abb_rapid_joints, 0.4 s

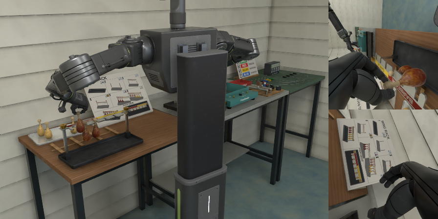R joints 38 79 -68 106 14 -1 29, 519 -328 1061, 57 -3 -82, 56 74 37, 50, tips 12 8 105, 20 71 105, 5 70 105, -8 34 55, -18 33 50. L joints 91 130 -116 132 122 -47 -133, 265 369 1104, 65 -1 -76, 10 99 8, 7, tips 14 -25 105, 13 -50 105, 6 -38 52, -9 -36 47, -18 -35 43. Torso joints 908. Base. Camera -999 740 1534, 80 -51 -32, -54 -84 -2
T_ROB_R: MoveAbsJ [38.4,78.9,-68.3,106.0,14.1,-1.2,29.4], vmax, fine, tool0;
T_ROB_R: g_MoveTo 50.1;
T_ROB_R: Set_thumb [12.5,7.9,104.7];
T_ROB_R: Set_index [19.6,70.7,105.3];
T_ROB_R: Set_middle [5.3,70.3,105.4];
T_ROB_R: Set_ring [-8.2,33.8,55.4];
T_ROB_R: Set_little [-18.2,32.9,49.7];
T_ROB_L: MoveAbsJ [91.5,129.9,-116.0,132.0,122.2,-46.7,-133.2], vmax, fine, tool0;
T_ROB_L: g_MoveTo 6.7;
T_ROB_L: Set_thumb [13.7,-24.9,104.5];
T_ROB_L: Set_index [13.5,-50.3,104.8];
T_ROB_L: Set_middle [5.6,-38.0,52.2];
T_ROB_L: Set_ring [-8.9,-35.6,47.1];
T_ROB_L: Set_little [-18.3,-34.7,43.1];
Set_torso [907.6];
Set_base [0.0,0.0,0.0];

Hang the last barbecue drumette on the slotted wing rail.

T_ROB_R: MoveAbsJ [38.3,78.9,-68.2,106.0,14.1,-1.2,29.4], vmax, fine, tool0;
T_ROB_R: g_MoveTo 50.0;
T_ROB_R: Set_thumb [12.4,7.6,104.6];
T_ROB_R: Set_index [19.6,70.9,105.3];
T_ROB_R: Set_middle [5.3,70.4,105.4];
T_ROB_R: Set_ring [-8.2,34.0,54.6];
T_ROB_R: Set_little [-18.1,33.0,49.8];
T_ROB_L: MoveAbsJ [97.4,120.8,-130.3,122.6,122.8,-40.7,-140.5], vmax, fine, tool0;
T_ROB_L: g_MoveTo 0.0;
T_ROB_L: Set_thumb [14.4,-39.3,100.1];
T_ROB_L: Set_index [15.1,-37.9,100.5];
T_ROB_L: Set_middle [5.6,-37.5,52.9];
T_ROB_L: Set_ring [-9.1,-35.8,46.8];
T_ROB_L: Set_little [-17.6,-33.8,43.7];
Set_base [0.2,0.0,0.0];
